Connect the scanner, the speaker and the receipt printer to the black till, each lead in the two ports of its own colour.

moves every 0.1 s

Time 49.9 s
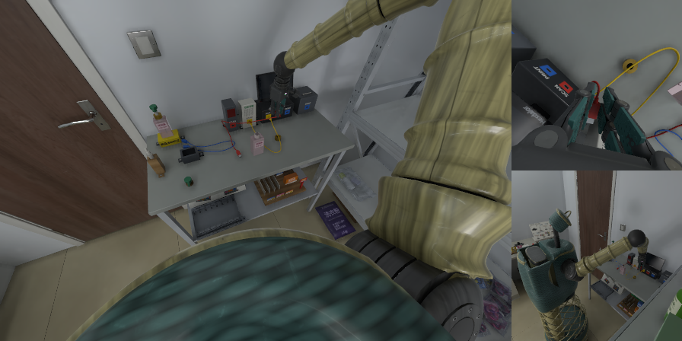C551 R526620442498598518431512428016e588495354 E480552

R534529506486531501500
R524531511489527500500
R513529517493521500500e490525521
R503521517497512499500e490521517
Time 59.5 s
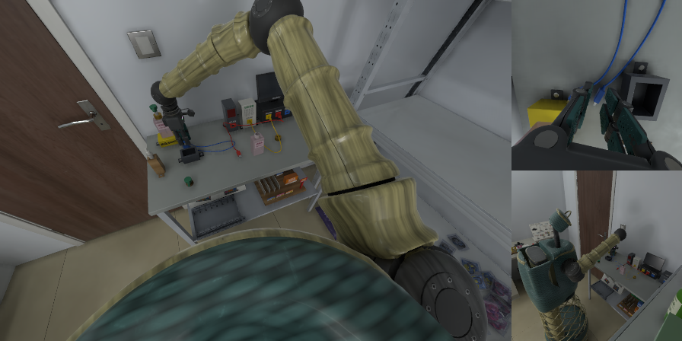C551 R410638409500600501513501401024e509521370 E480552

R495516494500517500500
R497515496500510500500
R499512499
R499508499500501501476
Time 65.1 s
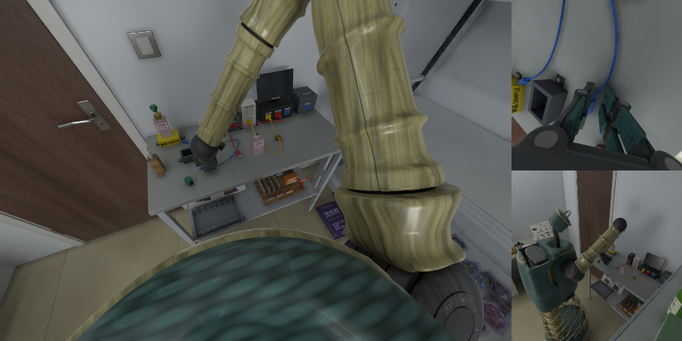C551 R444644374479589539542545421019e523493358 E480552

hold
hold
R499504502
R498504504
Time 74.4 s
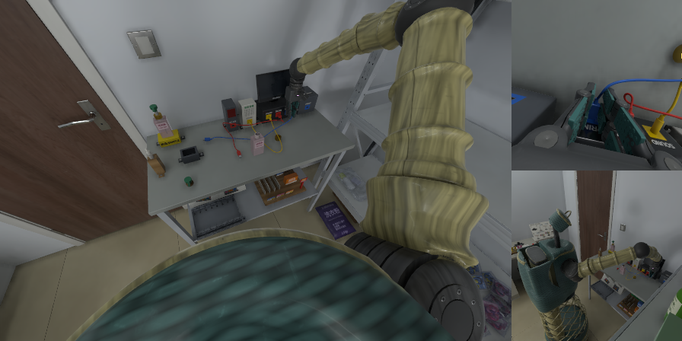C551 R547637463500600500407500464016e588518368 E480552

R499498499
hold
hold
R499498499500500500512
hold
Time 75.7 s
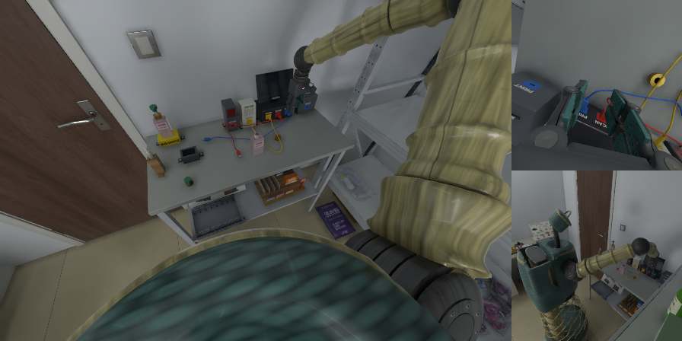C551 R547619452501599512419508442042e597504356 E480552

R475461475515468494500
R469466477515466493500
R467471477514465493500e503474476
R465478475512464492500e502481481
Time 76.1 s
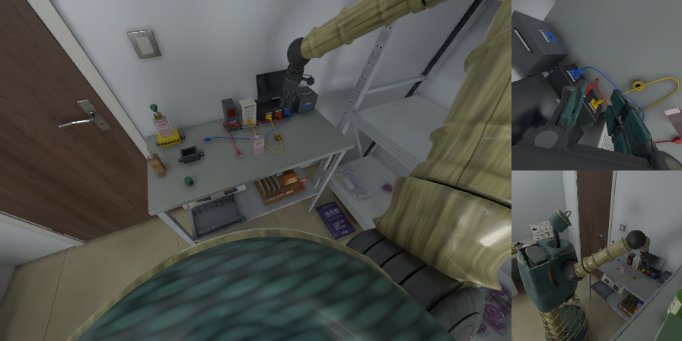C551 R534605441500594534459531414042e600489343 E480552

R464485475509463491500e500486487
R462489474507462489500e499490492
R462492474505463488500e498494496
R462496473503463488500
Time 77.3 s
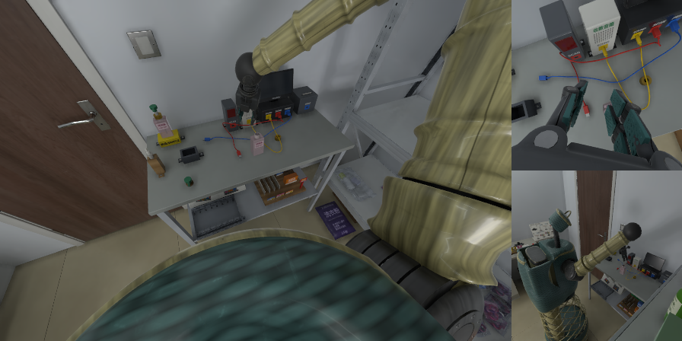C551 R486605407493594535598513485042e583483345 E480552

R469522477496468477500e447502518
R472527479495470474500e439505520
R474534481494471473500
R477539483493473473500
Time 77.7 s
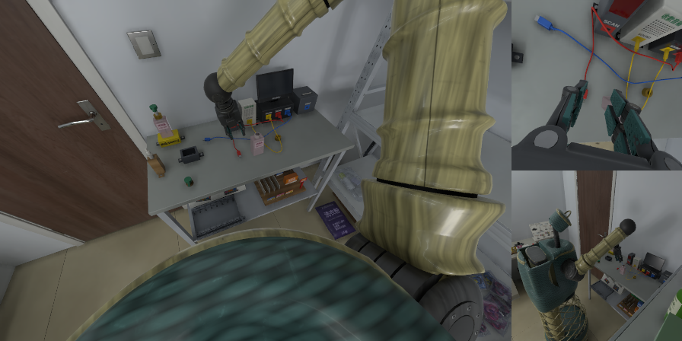C551 R475619398516594529592475530042e557485354 E480552

R481540486494476476500
R485538488495480480500e444522515
R491532493496485486500
R497523498497491492500
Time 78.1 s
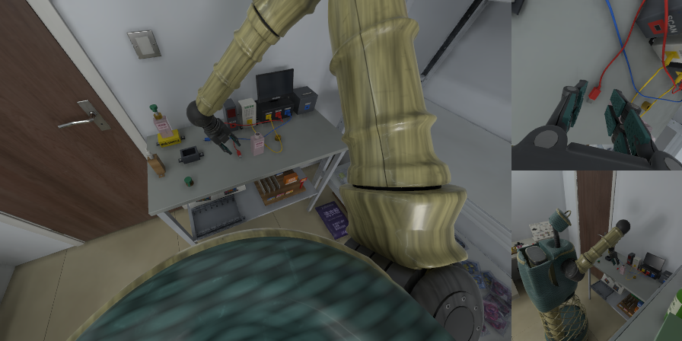C551 R469634394533590528571456555042e533494360 E480552

R501513500498495497500
R501505500
hold
hold
hold
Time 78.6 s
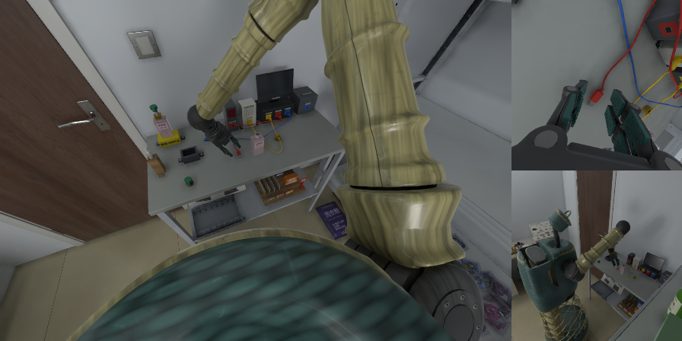C551 R469637394534590528569456558042e530496362 E480552

hold
R501500500
hold
hold
hold
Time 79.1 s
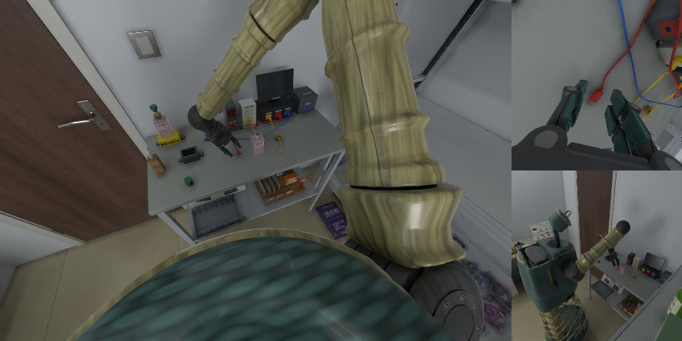C551 R470637394533590528569456557042e530496362 E480552

R502502503499501502491
R504504506497504506500
R507508510494508512500
R509510513491511517500e554521517
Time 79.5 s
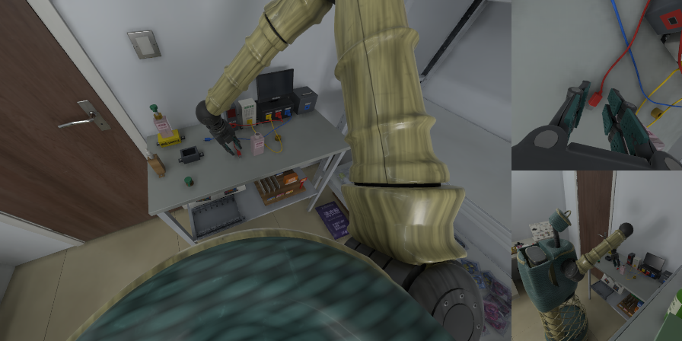C551 R472639398524595520578469554033e539499365 E480552

R509512514489513519500e562529519
R508513513488513518500
R506514510490510514500
R504514506493507510500
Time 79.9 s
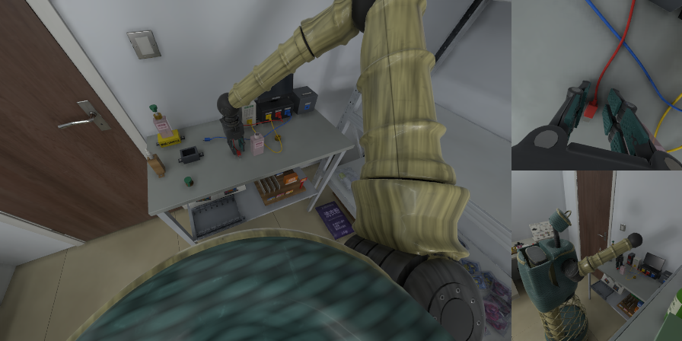C551 R475645402503600503591496542033e561511371 E480552

R501511503496504505500
R500507501499501502467
hold
R500505500
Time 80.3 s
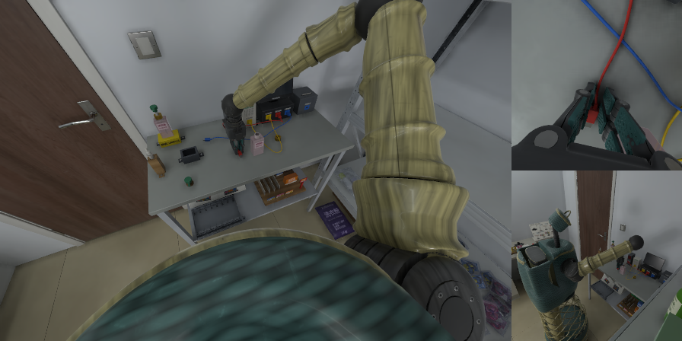C551 R475646403500600500592500540016e565515373 E480552

hold
hold
hold
R500496500500503500500
R500488501501508500500
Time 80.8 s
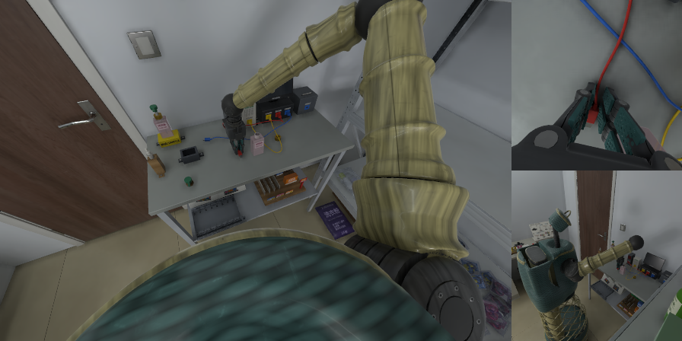C551 R475646403500600500592500538016e566514372 E480552

R500483503501521500500e499485492
R500484503502534501500e495481491
R500487505502540502500e491479490
R501490505502542502500e488478489
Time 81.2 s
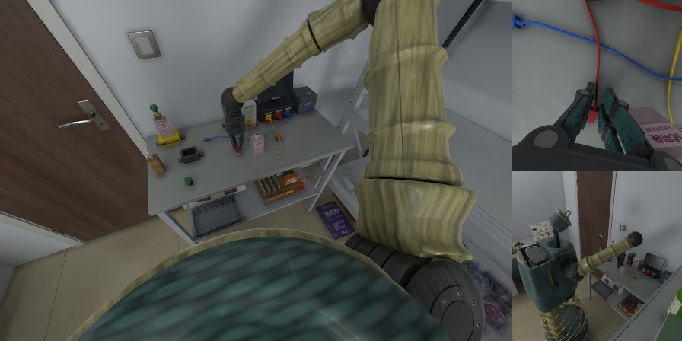C551 R475640405498600503600502495016e564507368 E480552

R501491506502542502500e486480489
R501492506501542502500
R501493506500542502500
R501494507500542502500
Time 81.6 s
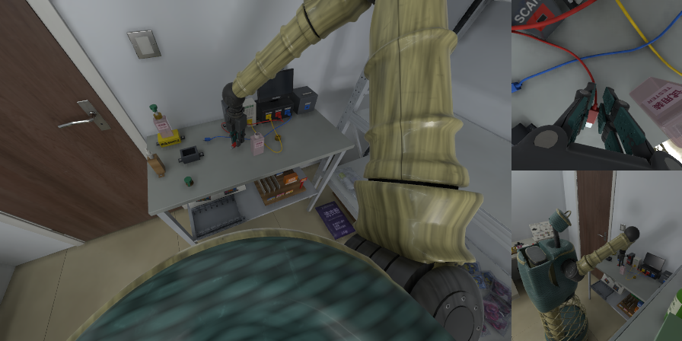C551 R476636407498600505577505437016e557498364 E480552

R501495507500541502500
R501496507500541502500e481486491
R500497507500542502500
R500497508499542503500
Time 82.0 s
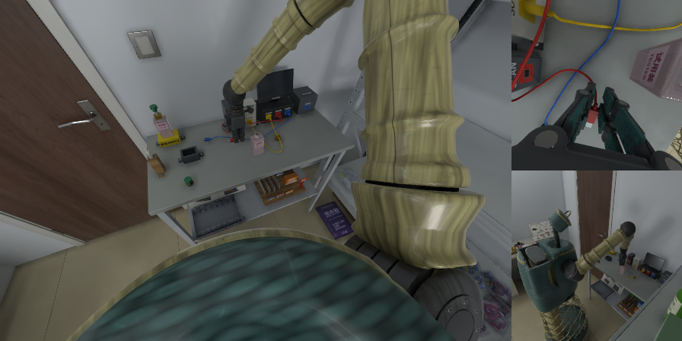C551 R476635411498600506525507403016e548492360 E480552

R500497508499542503500
R500498508499541502500
R499499509499541501500
R498500509498542501500
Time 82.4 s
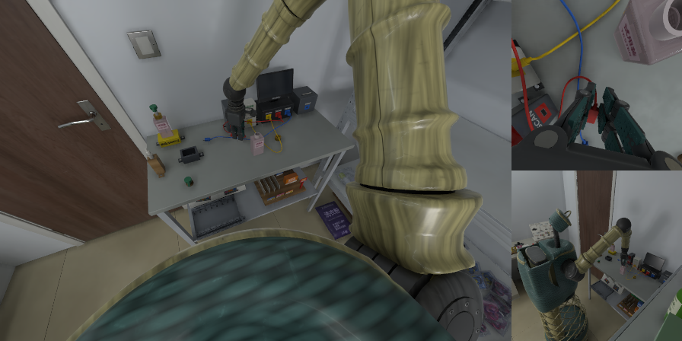C551 R476634415498600506463505407016e537487356 E480552

R498502510498542501500
R498503510498540501500e477502498
R497503510498536501500
R497504510499530501500
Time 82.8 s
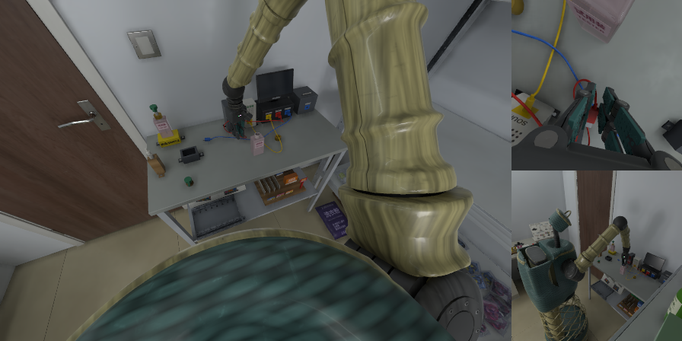C551 R476635419499600503417501444016e527488355 E480552

R496506510500518500500
R496506510500507500500
R497504506500502500500
R499501502
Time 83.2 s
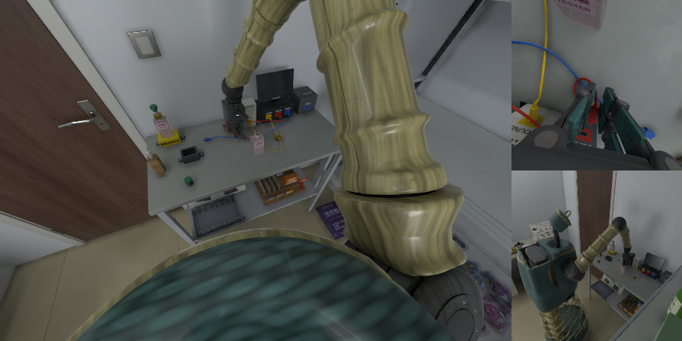C551 R474638423499600503409500459016e523491356 E480552

hold
hold
R500500500
hold
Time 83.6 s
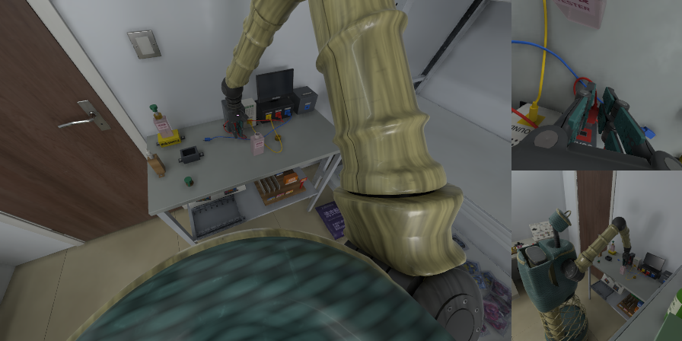C551 R474637423499600503409501459016e523490356 E480552

R500500501
R500500504500501500500
R500501507500502500500
R499502508
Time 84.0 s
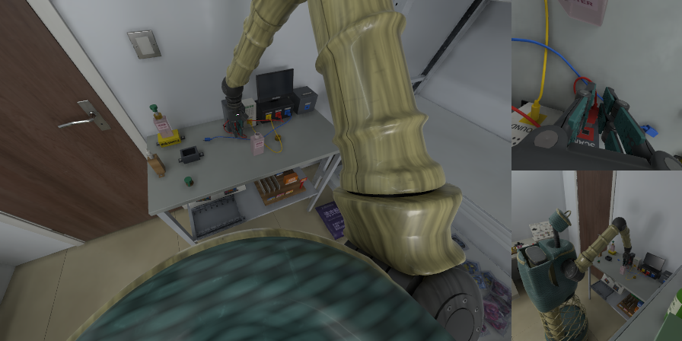C551 R474638425499600503408500461016e523491357 E480552

R497501507
R496499507
R497499507
R497500508
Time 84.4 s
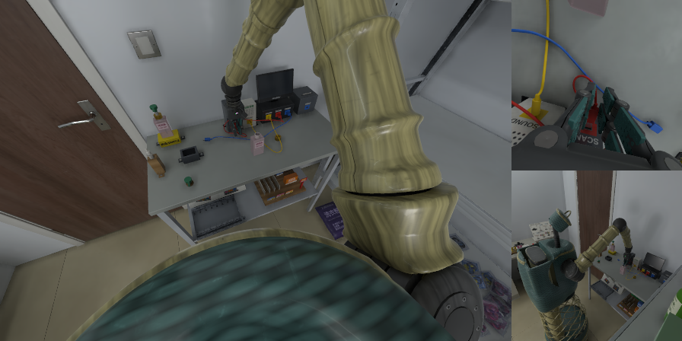C551 R473638428499600503408501461016e522494358 E480552

R497500508
R497499507
hold
hold
R498500504
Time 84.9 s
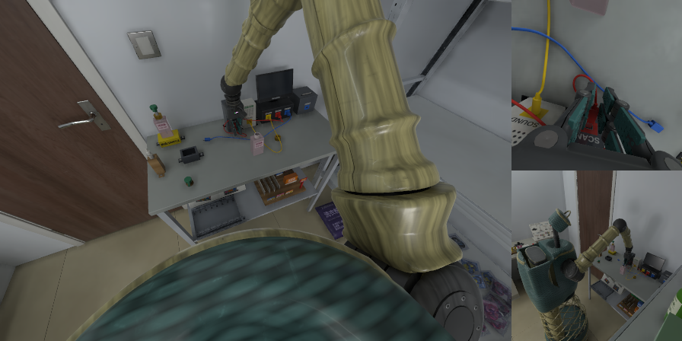C551 R473638429500600501408500461016e522495360 E480552

R499500502
R499501501
hold
R499502502
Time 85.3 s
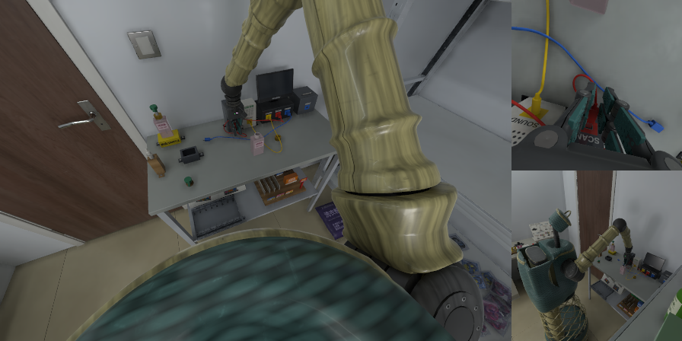C551 R473638428499600503408501461016e521494359 E480552

hold
R499502502
R499502502
R499502503
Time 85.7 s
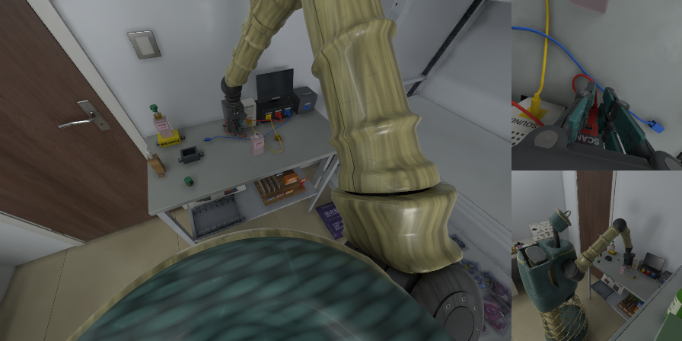C551 R473639428499600503408501461016e521494359 E480552

R498501505
R498500506
R497500507
hold
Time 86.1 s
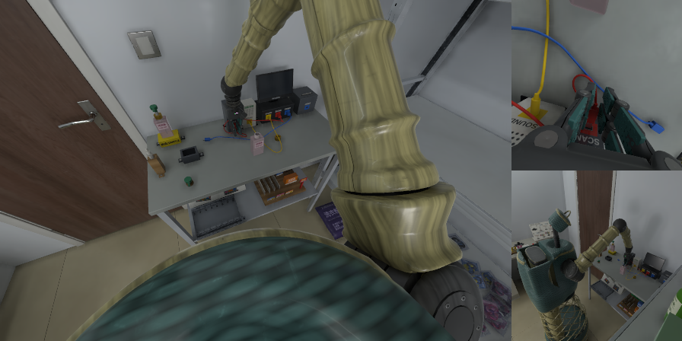C551 R473639429500600502408500461016e521495360 E480552

hold
R498501504
R499501502
R500500502
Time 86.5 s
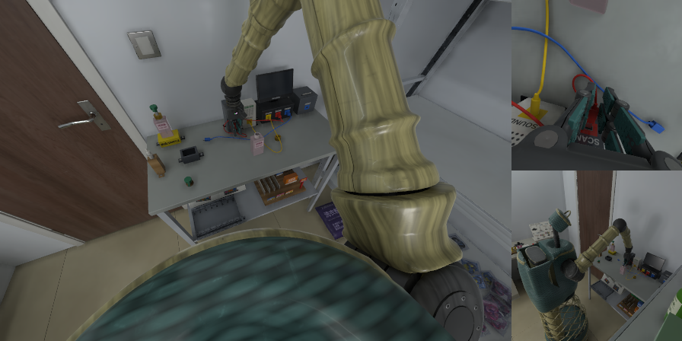C551 R473639428500600502408500461016e521494359 E480552

R499499502
R499498502
hold
R499497502
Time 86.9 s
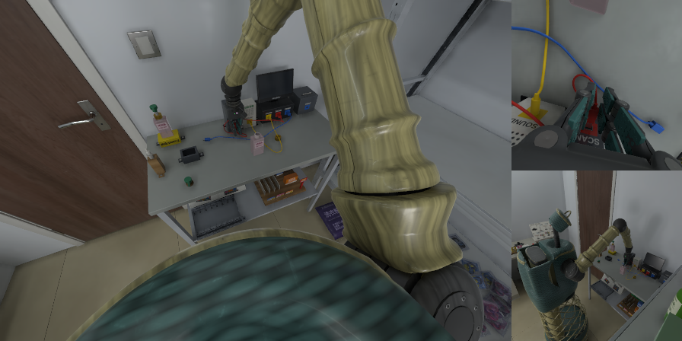C551 R473638428500600502408500461016e522494359 E480552

hold
R499496502
hold
R499497502
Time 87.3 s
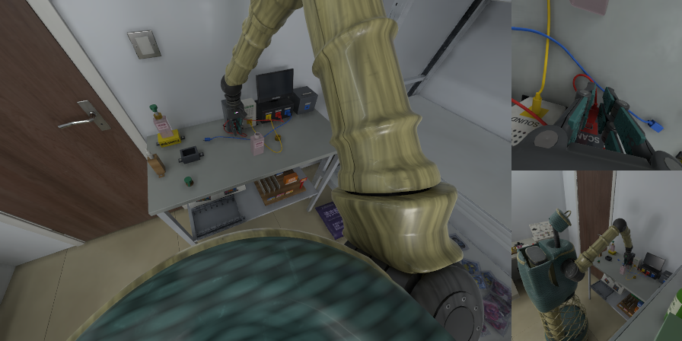C551 R473638428500600502408500461016e522494359 E480552

R499497502
R499498503
R498499504
R497499506
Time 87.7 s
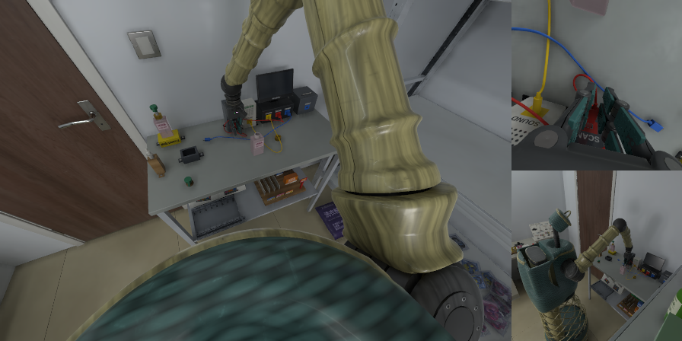C551 R473637429500600502408500461016e522494359 E480552

R497499507
hold
hold
R498500504
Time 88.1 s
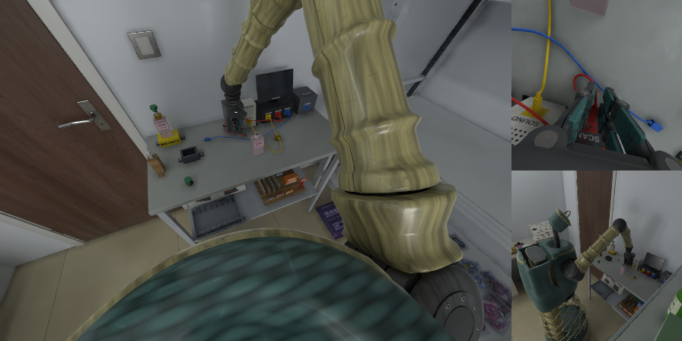C551 R473637429500600501408500461016e522494359 E480552

R499500502
R499500501
hold
R498501501
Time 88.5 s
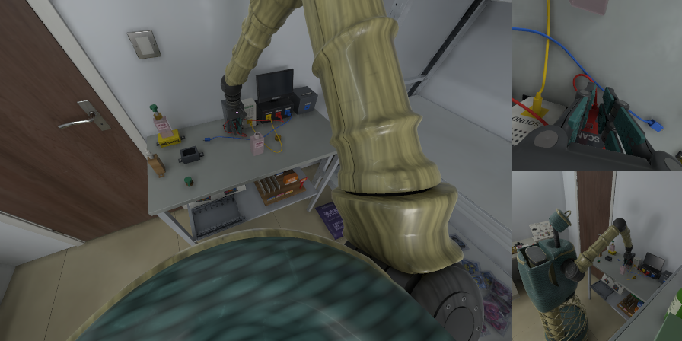C551 R473638428500600502408501461016e521494358 E480552

hold
R498502501
hold
R499502499
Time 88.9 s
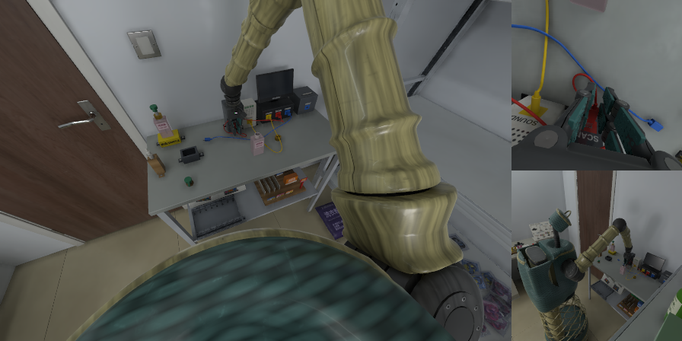C551 R472638429499600503408501461016e521494358 E480552

hold
R499502501
R499502503
R499502504
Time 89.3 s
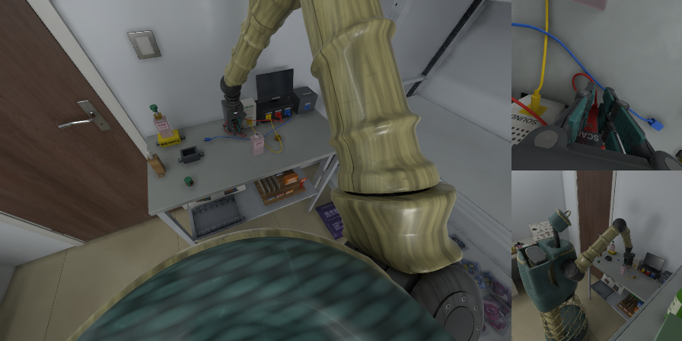C551 R472638429499600503408501461016e521494359 E480552

R499502503
R499502502
hold
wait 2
R500502500499500500510
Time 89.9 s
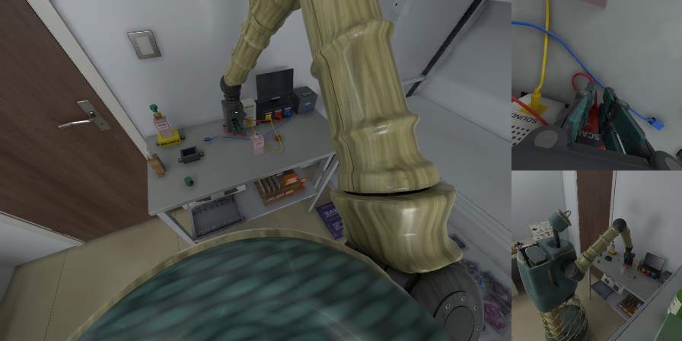C551 R472638430499600503408500461016e521494359 E480552

R500502499499500500509
hold
hold
R500499500501500500500
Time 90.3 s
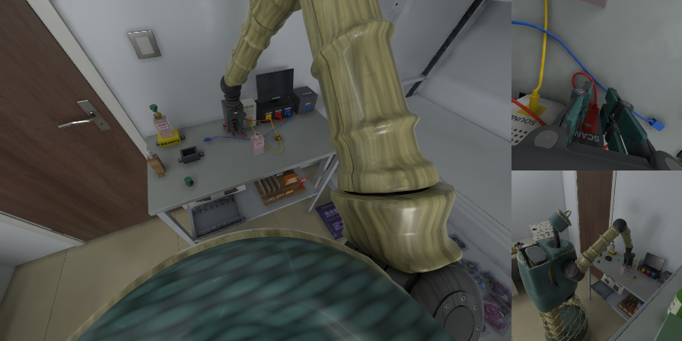C551 R472638429499600503408500461025e521495359 E480552

R500499501505501502500
R499500502510501504500
R499500502512501505500
R499500502512500505500
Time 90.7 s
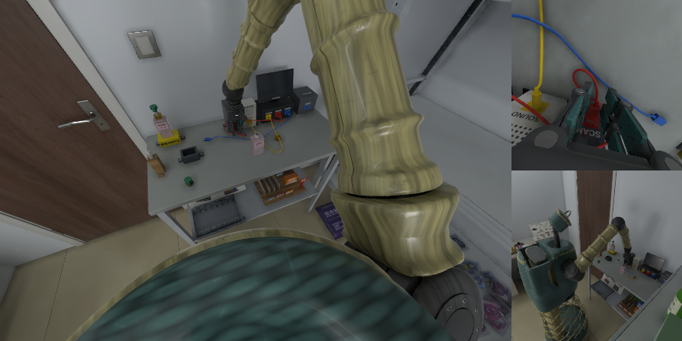C551 R472639431493598517407500462025e520491356 E480552

R499500501508500503500
hold
hold
R500500500500500500475
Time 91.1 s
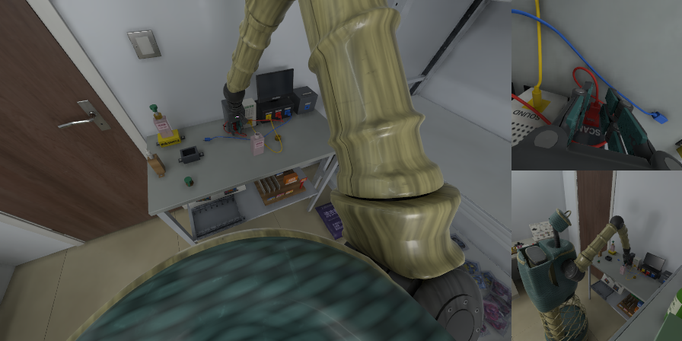C551 R471639431492597521407500462025e517489354 E480552

hold
hold
hold
hold
hold
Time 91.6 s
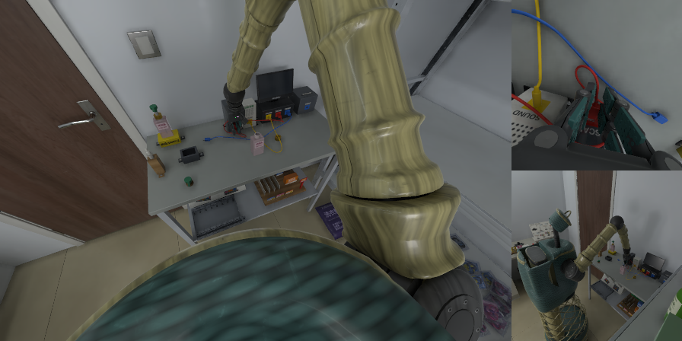C551 R471639431492597521407500462016e518490354 E480552

R499499503497500499500
R499499506496500498500
R498499508497500499500
R497500510
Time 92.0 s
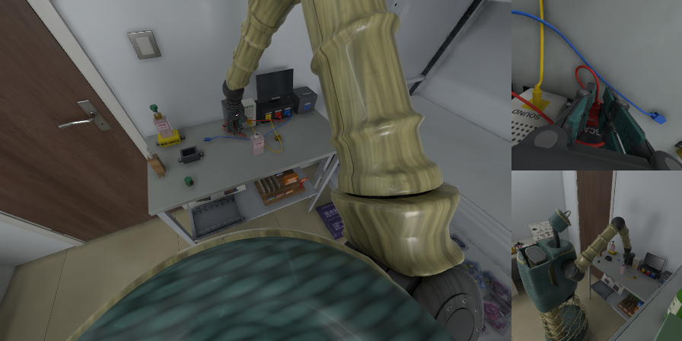C551 R471638431493599516408500461016e520491356 E480552

R496501512
R495501513
R495501515
R495501516
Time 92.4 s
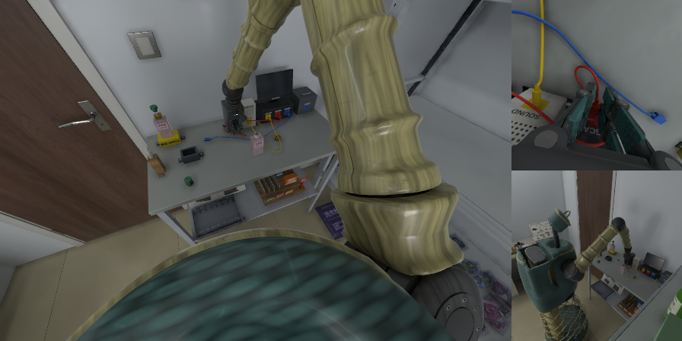C551 R471638432494599514408500461016e520492358 E480552

hold
hold
R497499510
hold
R497499509
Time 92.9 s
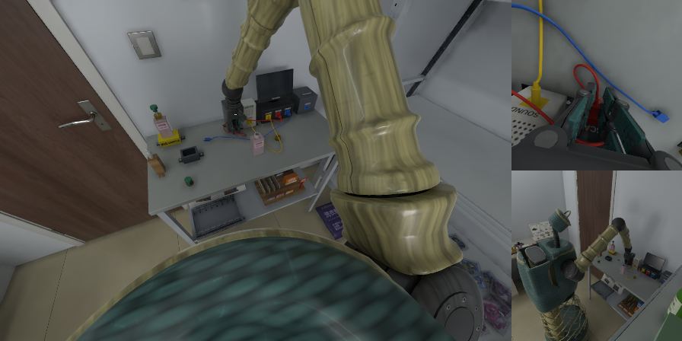C551 R470639433494599515408500462016e519493358 E480552

R499499506
R500499503
R501499501
R501499499
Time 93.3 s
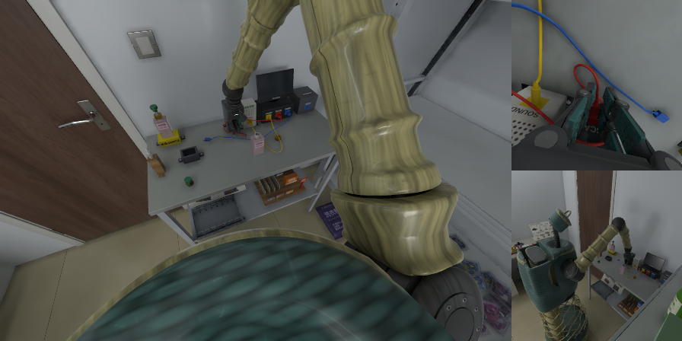C551 R471639432493598516408500462016e520492357 E480552

hold
hold
R501498499501500500512
hold
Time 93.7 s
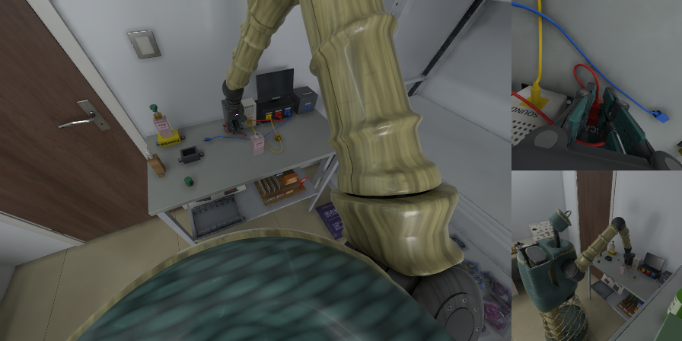C551 R471639432493598517408500462018e519492356 E480552

hold
hold
R501496498
R502485495
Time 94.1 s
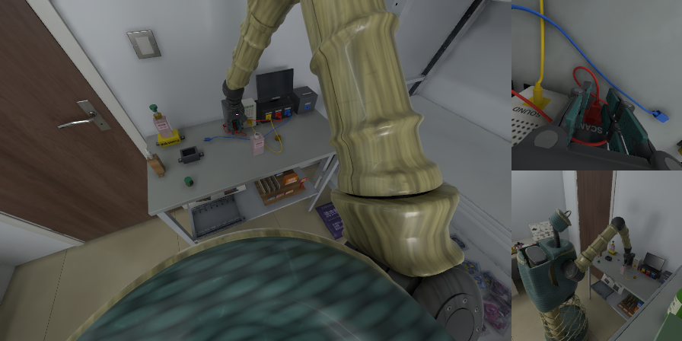C551 R471638432493598517408500462028e519491355 E480552

R502475487503495500514e507479483
R501470475509487499500e503467471
R491477471513478497500
R473489477514472496500
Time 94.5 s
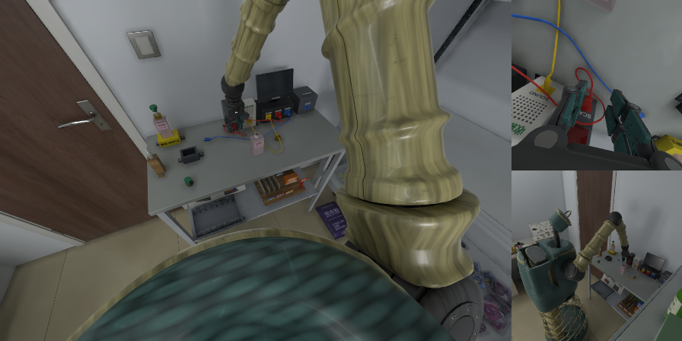C551 R470627423491596527416507446042e519479345 E480552

R460501484512468494500
R457506490509467491500
R458506492508467487500
R459507492508469483500
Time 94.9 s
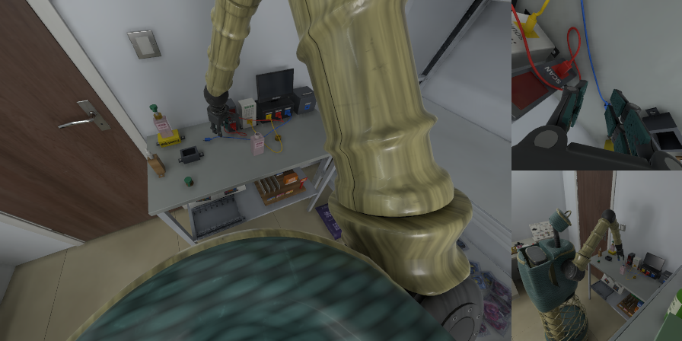C551 R453629418488593536454527415042e504479339 E480552

R460509493507474481500
R465511496507480482500
R474512499506485485500
R485512501504491491500e474515494
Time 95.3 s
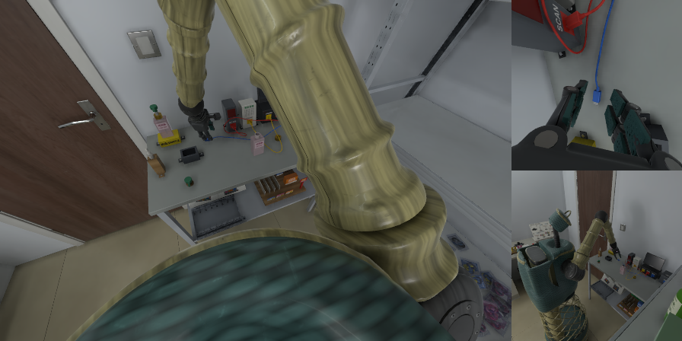C551 R438633416499591542492542410042e483486332 E480552

R494508502502496496500e490509501
R499503502e497504501
Re499501500
hold
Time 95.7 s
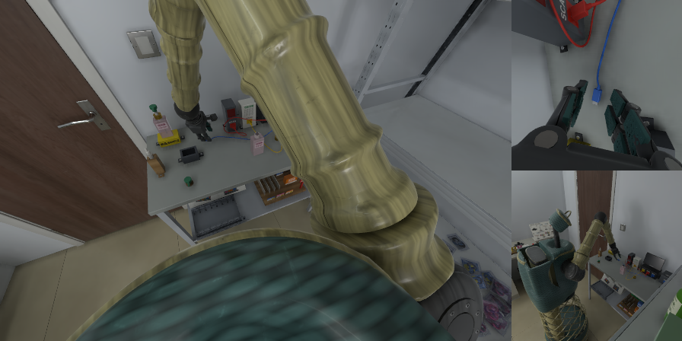C551 R436635417501590544497544410042e480488332 E480552

R500500500
R501503502498499500491
R502506505494498499500
R503509508488497499500
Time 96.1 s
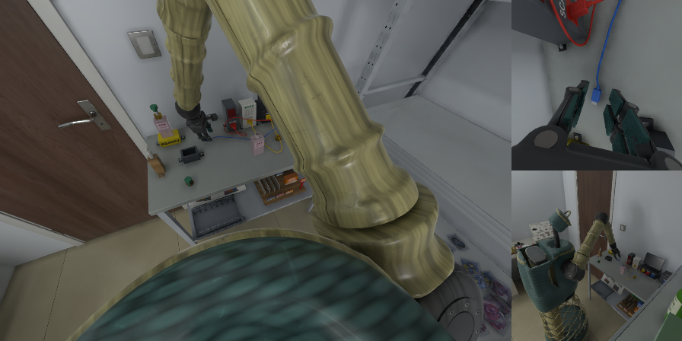C551 R437637418501591540499540409032e485490338 E480552

R504511510483496499500e555522555
R506512511479495499500e550530551
R504513508479495500500e542536546
R502515506480495500500e536540541
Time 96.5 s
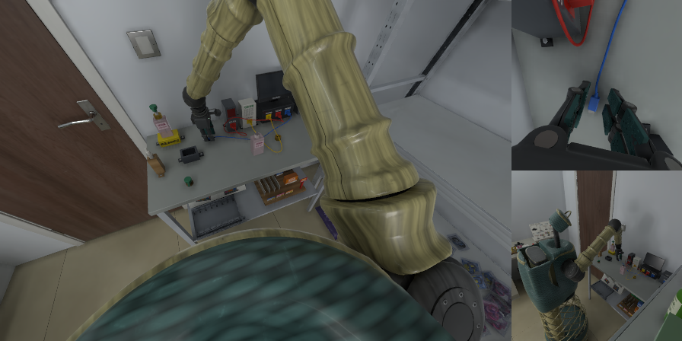C551 R438641422501599514506514401033e506501359 E480552

R502515505485496501500
R502512503
R500507500499500500467
hold
